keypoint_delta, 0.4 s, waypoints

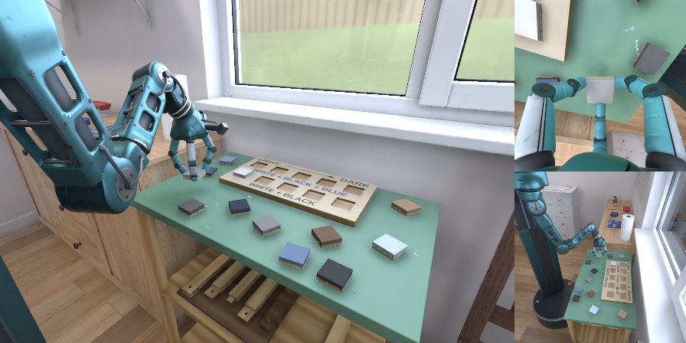R -171 286 644, 0 100 -1, -74 -1 -67, 47, tips 0 -33 152, 28 16 152, -26 15 152. Base. Camera 1107, -1 41 91, 100 1 0

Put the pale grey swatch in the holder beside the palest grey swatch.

R639503520497500481505501520t500506498i493496498m503498499 B500500500
